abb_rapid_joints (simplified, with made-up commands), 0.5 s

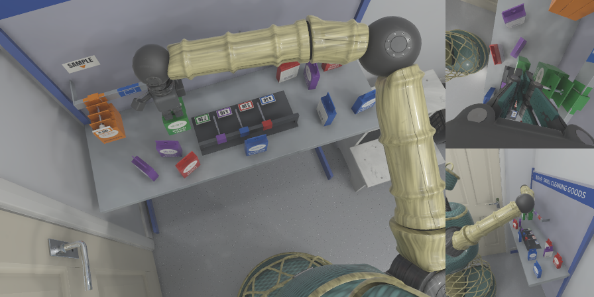R joints 120 14 75 88 119 84 -12, 721 128 245, 1 0 -100, 99 -15 1, 2. Torso joints 507. Camera 257 143 1115, 33 -10 -94, -43 -90 -5
MoveAbsJ [120.3,13.5,74.6,88.1,119.5,84.1,-12.4], v10, fine, tool0;
g_MoveTo 1.6;
Set_torso [506.8];

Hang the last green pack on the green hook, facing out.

MoveAbsJ [119.3,12.5,74.1,84.0,119.1,85.3,-15.3], v60, fine, tool0;
g_MoveTo 0.0;
